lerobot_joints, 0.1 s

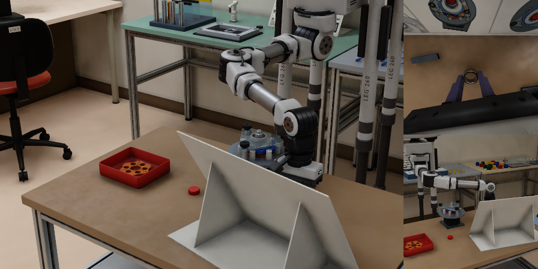R joints 18 90 -95 80 -90 85 -118, 796 227 822, 1 1 -100, 1 -100 -1, 33. Torso joints 598. Base. Camera 2000 778 1591, -75 -52 -40, -56 83 -1
{"j1.pos": 17.6, "j2.pos": 89.9, "j3.pos": -94.8, "j4.pos": 79.6, "j5.pos": -89.6, "j6.pos": 84.6, "j7.pos": -118.5, "grip.pos": 30, "t1.pos": 597.7, "forward.pos": 0.0, "left.pos": 0.0, "turn_left.pos": 0.0}

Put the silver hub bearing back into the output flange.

{"j1.pos": 23.3, "j2.pos": 92.4, "j3.pos": -93.0, "j4.pos": 87.4, "j5.pos": -87.5, "j6.pos": 86.7, "j7.pos": -116.6, "grip.pos": 1, "t1.pos": 597.8, "forward.pos": -0.1, "left.pos": -0.1, "turn_left.pos": 0.0}
